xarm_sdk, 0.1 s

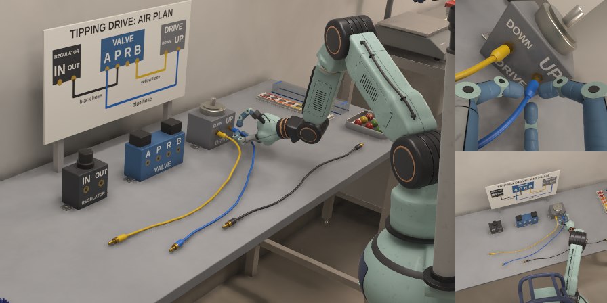R 492 -463 899, 90 -28 -33, -20 -95 25, 21, tips 0 -19 133, 16 9 132, -16 9 133. Base. Camera 76 1590 1769, 19 -89 -41, -96 -25 9
arm.set_servo_cartesian([491.7, -462.7, 899.0, 142.6, -65.2, 23.0])
arm.set_gripper_position(127)
arm.move_thumb(0.0, -19.0, 132.7)
arm.move_index(15.8, 8.6, 132.2)
arm.move_middle(-16.4, 9.4, 132.7)
base.move(0.0, 0.0, 0.0)

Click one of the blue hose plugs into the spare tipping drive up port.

arm.set_servo_cartesian([490.3, -462.0, 898.7, 136.9, -67.0, 27.5])
arm.set_gripper_position(131)
arm.move_thumb(0.0, -18.9, 132.7)
arm.move_index(16.0, 8.9, 132.4)
arm.move_middle(-16.5, 9.5, 132.2)
base.move(0.1, 0.0, 0.0)
